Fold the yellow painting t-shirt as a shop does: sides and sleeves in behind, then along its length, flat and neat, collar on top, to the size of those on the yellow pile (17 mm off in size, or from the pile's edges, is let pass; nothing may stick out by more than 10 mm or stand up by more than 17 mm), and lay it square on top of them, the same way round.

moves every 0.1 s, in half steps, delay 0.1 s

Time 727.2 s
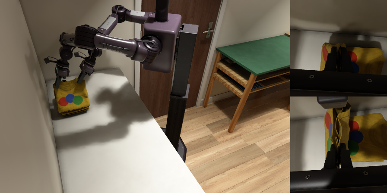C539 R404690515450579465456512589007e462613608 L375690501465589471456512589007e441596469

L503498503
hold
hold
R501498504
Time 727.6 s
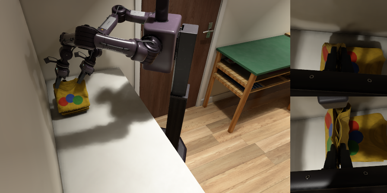C539 R404690515450579465456512589007e462613608 L375690501465589471456512589007e441596469

hold
hold
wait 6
R501502507497500500500 L501500507497500500500
R500504511 L499502513496500499500
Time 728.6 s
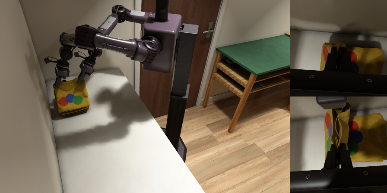C539 R403690515450579465456512589007e462613609 L375690501465589471456512589007e440596470

R497506517499500499500 L497506517
R497506517497500497500 L497506517497502500500
R496508518 L496508516496502499500
R496510518497500500500 L497508517
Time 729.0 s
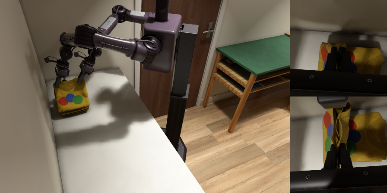C539 R402692519451579463456514589007e462614612 L374692505466589469457514589007e438598475

R496510518496500499500 L496510518496500499500
R494510520496502499500 L494512520
R494514523496502499500 L494514523
R494514523e503508514 L494514523499500499500
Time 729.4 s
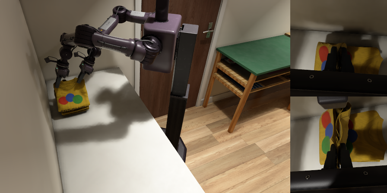C539 R401695523452579462457517589007e463617616 L372695509467588467457517589007e437600481

R494514523497500500500e501502510 L496514521496500499500
R493516521497500500500e503506511 L494514520
R492518523499500499500e503516511 L494518520497500500500
R492518523499500499500e501516510 L493518521499500499500
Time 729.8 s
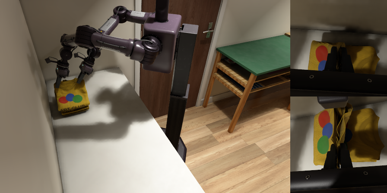C539 R398698527452578460457519588007e464618619 L370698513468588465457519588007e435604488

R496520521 L496520521
R494518520497500500500 L494518520
R494520520 L496520518497500500500
R494522520 L494520520
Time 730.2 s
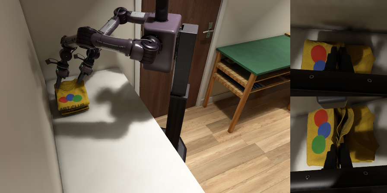C539 R396703532453578459457520588007e464621621 L368703517469588465457520588007e435609495

R496522518 L496520518
R494520517 L496520516
R496518516 L497518514
R497518514499500499500 L499518513
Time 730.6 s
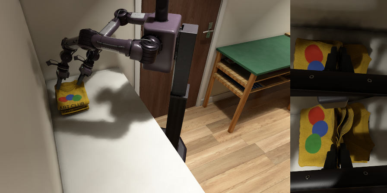C539 R394709536453578459457520588007e465624623 L366709522469588464457520588007e435613500

R497518511 L499518510
R499518510 L499518510
R499516510 L499516510
R499514510e499506496 L499514507
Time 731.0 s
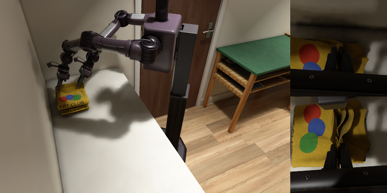C539 R394713538453578459457521588007e465626623 L365713524469588464457520588007e435618504

R499512507 L500512506
R499510504 L501508504
L503504503
hold
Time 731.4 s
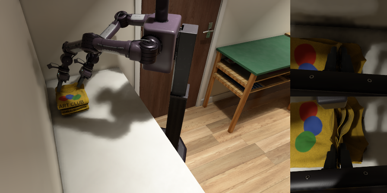C539 R393716540453578459457521588007e465627623 L364716525469588464457520588007e435620506

hold
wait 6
R504498499500500500517 L504498499500500500516
hold
hold
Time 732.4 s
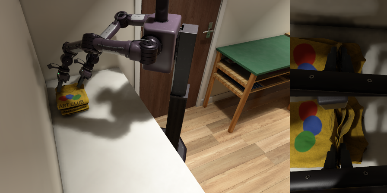C539 R393716539453578458457521588007e465627623 L364716525469588464457520588007e435620506

R501500501
hold
hold
R501498501501500501500 L503498500500500500503
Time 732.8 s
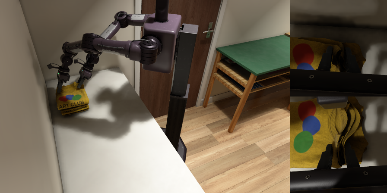C539 R393716539453578459457521588024e465627623 L364716525469588464457520588023e435620506

R500498506 L501498504
R497498508503500503506 L500500508501500501503
R497500511503500503500 L499500510504500501500
R496500513506500503503 L497500511506500503503
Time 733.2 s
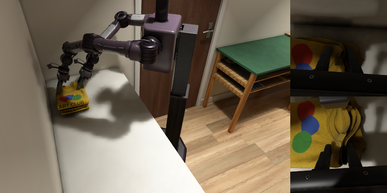C539 R392716541452578460457519588030e465627623 L363716527468588466457519588029e436621507

R496500516506500503500 L496500513507500504500
R496500516506500503504 L497500514507500504504
R494500517507500504500 L496498513507500504500
R494500517510500504504 L496498516507500504504
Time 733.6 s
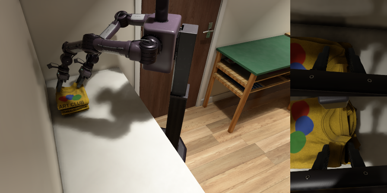C539 R391716544451579463456514589037e465626623 L362717530466589469456514589036e435621506

R494500517510500504500 L494498517507500504500e500518500
R494498517507500504503e497492492 L496498518510502504503e500520497
R494498517507502504500 L496498516510500504500e497514497
R493494516509500506503 L496496513509500506503e499510499
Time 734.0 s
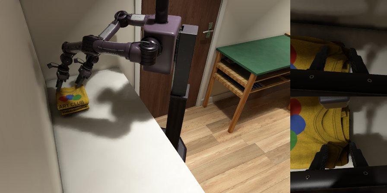C539 R389716548448579468456507590044e465624623 L360716534463590476456506590044e435622504

R499504516510500504500 L499502516507500504500
R493496516510500504500 L494496514510500504500
R496498516508500503500 L497498514510500504500
R497498511507500504503 L499498510507500504503
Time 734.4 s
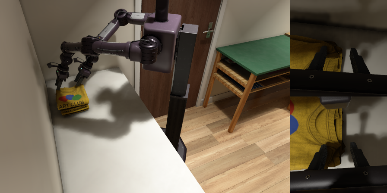C539 R387716551446580474456499590047e464623622 L358716537460590481456499590047e435623502

R499498510506500503500 L500498508506500503500
R499498507504500501500 L500498506504500501500
hold
hold
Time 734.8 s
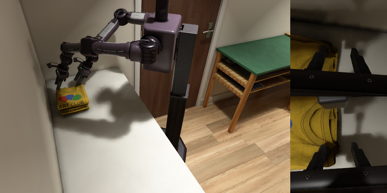C539 R386717553444580477456495590050e464622621 L357717539459590485456495590050e434623501

hold
hold
L504496499
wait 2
L506498500
hold
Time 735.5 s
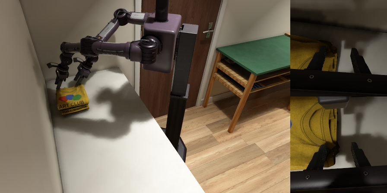C539 R386717553444580477456495590050e464622621 L358717539459590485456495590050e434623501

hold
R507486501 L504486499
R510472501500500500504 L506474497500500500504
R513464501 L507466496
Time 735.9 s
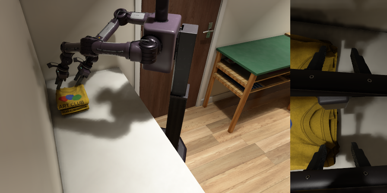C539 R387715553444580477456495590050e465621622 L358715539459590485456495590050e434621500

R514466500500500500508 L510464496500500500508
R518472498 L510460493
R523482497500500500512 L510460490499500501508
R525488497500500497500e500492503 L514460489
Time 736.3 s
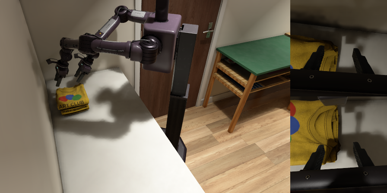C539 R390708553444580477456495590065e466617625 L359706538458590485456495590065e434616496

R528492494500500494509e499492499 L517458486499500499509
R535494490500500494500e499496499 L518456482
R540496488500502494509e501494499 L521458479499500499509
R544496487500500494500 L524458476497500500500
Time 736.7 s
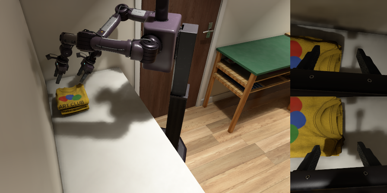C539 R396707551447582477456497590081e466615626 L362698534459590484456496590081e434609490

R548498483501500496509 L525458474497500500508
R549496481501500496500 L528462472497500497500
R551498480500500494507 L531466469497500497508
R551498480500500494500e497498494 L531468469e507478470
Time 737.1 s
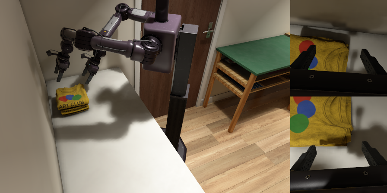C539 R408706547451584478456498590099e466615626 L369689527460590482456498590100e436604481

R552500479500500494506e496496490 L530470470499500499506e508478472
R548498480e496498490 L527476470e508482475
R545500483500500497504 L525480472499500499504e508482480
R541498484501500496500 L524482476e508484483
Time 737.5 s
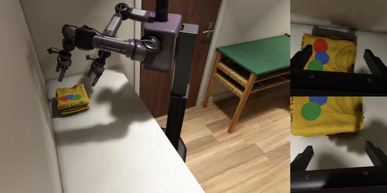C539 R417707543453585478456499590110e466614624 L373684522460590482456499590110e438599474

R537498486 L521486482
R523498491499500499500 L514492489
L506494497497498500500
hold
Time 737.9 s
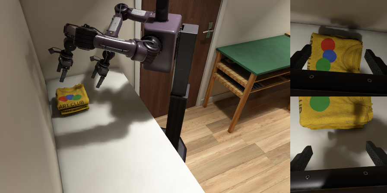C539 R423706540455586478456500590109e465614623 L377681518460590481456500590110e440597471

L503500503500500500500
hold
hold
R494498489 L501506493
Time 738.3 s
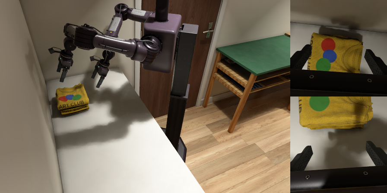C539 R423707540455586478456500590109e465614623 L377682518461590481456500590110e440597471

R486498480500500503500 L499518487
R481498476499500504500 L496526482
R480498475497500506500 L497526480
R479498476 L500528480
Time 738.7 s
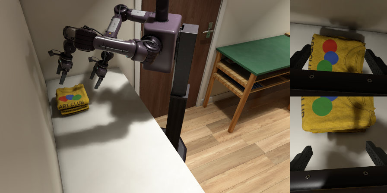C539 R419706536453585477456500590109e464616618 L376686515461590481456500590110e440600468

R477496475497500506500e494504477 L498530482
R477496475497500506500e496500476 L497532483
R476498476497500506500 L499534484
R474498475497500506500 L499534487
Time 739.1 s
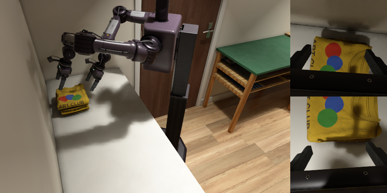C539 R413706530450583476456500590109e462617613 L375694510461590481456500590110e439604466

R474496475497500506500 L500534489
R477498477 L500536492
R479500482497500503500 L500534492
R480508483497500503500 L500532494e493514510
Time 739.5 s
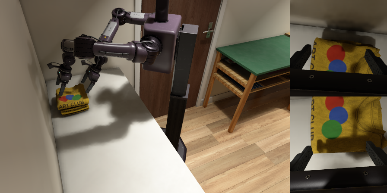C539 R407706524447581475456500590109e461619608 L374702508461590481456500590110e438608466

R480514486 L501530496
R482514487500500503500 L501530499
R484514490 L501526499
R493514493499500501500 L501518499
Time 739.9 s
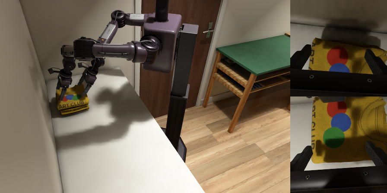C539 R402710521446580474456500590109e461622604 L373710506461590481456500590110e438610467

R500510500 L503512500
R503510503 L503512503
R503514503 L503514503
R504516501 L504516501
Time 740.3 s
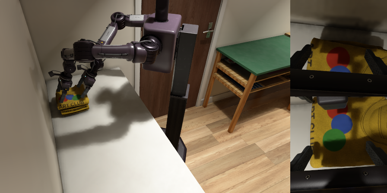C539 R402713520446580474456500590109e461624603 L373713507461590481456500590110e437612467

R501516501e500508492 L503516500
R501516501e499504493 L503516500
R503516500 L503516500
R504516501 L504514501e497522503
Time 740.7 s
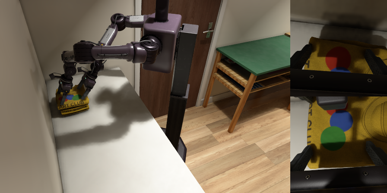C539 R402717520446580474456500590109e461625602 L373717506461590481456500590110e437615468

R504514501 L503514503e500524500
R503510503 L503514500e497522503
R501508501 L501508501e497514506
R501506501 L503504500e496508507
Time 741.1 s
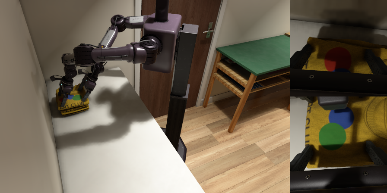C539 R402720520446580474456500590109e461627601 L373720506461590481456500590110e437618467

hold
hold
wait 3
L503498503
L501498504
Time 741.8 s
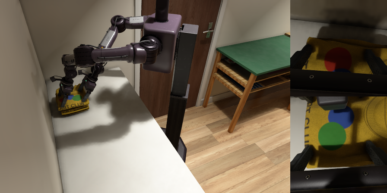C539 R402721520446580474456500590109e461627601 L373721506461590481456500590109e437618468

hold
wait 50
R503498503 L501498501
R501498504 L501498504
R500498506 L500498506
